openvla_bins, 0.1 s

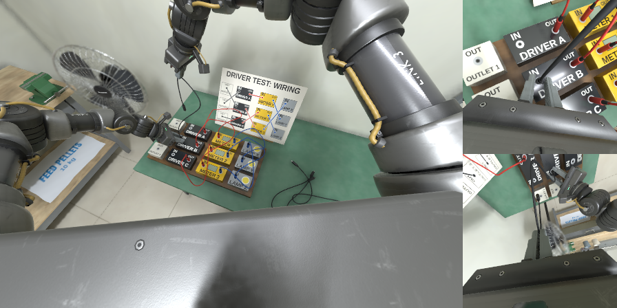R -183 -285 547, -42 18 89, -53 75 -40, 3. L -262 -79 797, 48 16 86, 51 75 -42, 20. Base. Camera 728, 0 -49 -87

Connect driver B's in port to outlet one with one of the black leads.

128 128 128 128 128 128 1 128 128 128 128 128 128 69 128 128 128
